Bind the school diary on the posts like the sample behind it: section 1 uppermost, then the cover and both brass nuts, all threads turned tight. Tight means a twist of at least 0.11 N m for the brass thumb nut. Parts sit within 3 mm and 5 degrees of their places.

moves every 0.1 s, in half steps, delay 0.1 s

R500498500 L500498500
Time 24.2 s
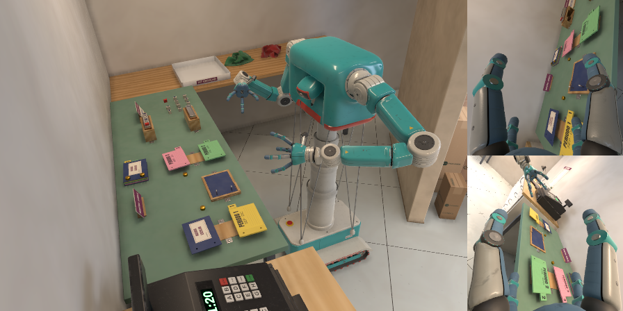C535 R495688640500509400400494499126t500427623i572500623m500572623r428500623e554720710 L521688520407512535537536585126t500573623i573500623m500427623r427500623e640669484

B504500505
B514500517
L500500498 B527501535
R495500495 B538501552
B546501563
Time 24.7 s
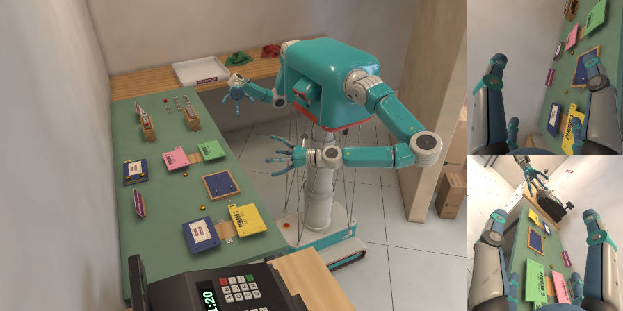C535 R484688628508509401401494492126t500427623i572500623m500572623r428500623e537721702 L520688509405512528530536588126t500573623i573500623m500427623r427500623e641669484

R500498500 B551503570
L502498500 B553504570
B548504563
B540504551
L503494505 B529506529
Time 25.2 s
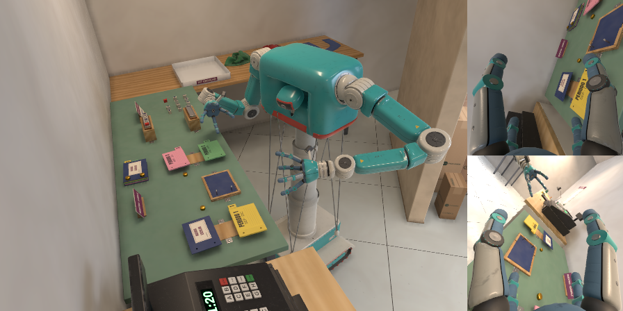C535 R463688589533509406406494466126t500427623i572500623m500572623r428500623e495721675 L527688485401512502507536593126t500573623i573500623m500427623r427500623e652669491

L500496500 B516508504
R503496503 L498496500
L504494507
hold
hold
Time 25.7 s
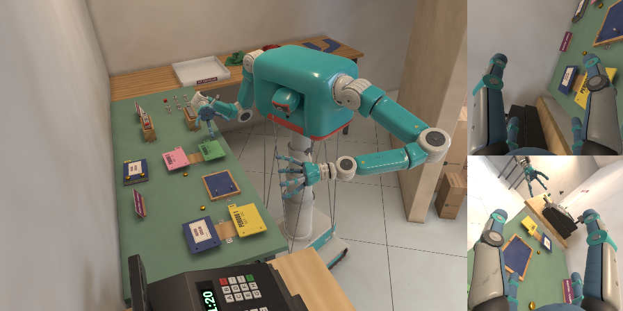C535 R460688587534509406406494466126t500427623i572500623m500572623r428500623e492720672 L525688482401512502506537593126t500573623i573500623m500427623r427500623e649669489

hold
hold
hold
hold
hold
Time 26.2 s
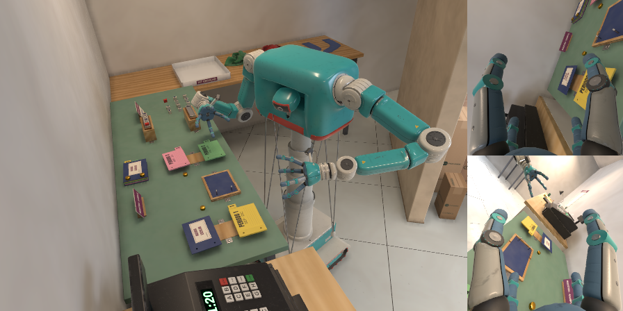C535 R460688587534509406406494466126t500427623i572500623m500572623r428500623e492720672 L525688482401512502506536593126t500573623i573500623m500427623r427500623e649669489

Rt500499500i501500500m500501500r499500500 B500500500
Rt500493497i507500497m500507497r493500497
Rt500482490i518500490m500518490r482500490
Rt500474481i527500481m500527481r473500481
Rt500475479i526500478m500526478r474500478
